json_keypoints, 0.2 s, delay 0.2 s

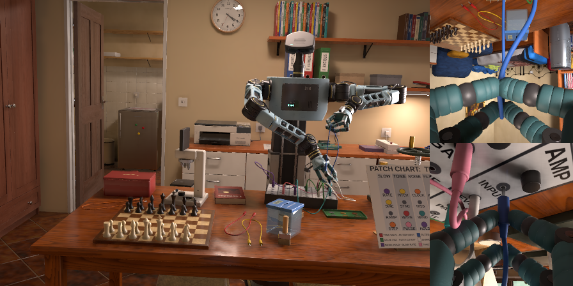R 452 93 862, 46 46 -76, -71 70 -1, 5, tips 19 -8 131, 19 13 131, -19 5 130, -19 -5 130. L 467 74 1111, 61 -61 -50, 71 71 0, 0, tips 19 4 109, 19 -7 110, -19 -6 129, -19 7 129. Base. Camera 2340 -552 1319, -99 5 -15, 4 100 3
{"right": {"points": [396.7, 37.7, 952.7, 460.7, 84.3, 861.6, 443.0, 101.6, 861.5], "thumb": [18.6, -8.3, 130.9], "index": [18.6, 12.6, 130.7], "middle": [-18.6, 5.3, 130.0], "ring": [-18.6, -5.1, 130.0]}, "left": {"points": [393.2, 147.6, 1170.4, 473.8, 81.1, 1110.7, 459.7, 66.9, 1110.7], "thumb": [18.6, 3.8, 109.4], "index": [18.6, -7.0, 109.7], "middle": [-18.6, -6.3, 129.2], "ring": [-18.6, 6.9, 129.4]}, "base": [0.0, 0.0, 0.000]}

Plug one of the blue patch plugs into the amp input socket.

{"right": {"points": [396.2, 37.4, 946.5, 458.4, 85.7, 855.5, 444.2, 99.7, 855.3], "thumb": [18.6, 6.9, 123.7], "index": [18.6, -12.2, 117.8], "middle": [-18.6, -15.2, 117.9], "ring": [-18.6, 14.7, 118.1]}, "left": {"points": [392.7, 147.3, 1164.0, 473.4, 80.8, 1104.1, 459.2, 66.7, 1104.2], "thumb": [18.6, -9.8, 97.3], "index": [18.6, 13.9, 87.7], "middle": [-18.6, -2.8, 127.7], "ring": [-18.6, 3.3, 128.0]}}
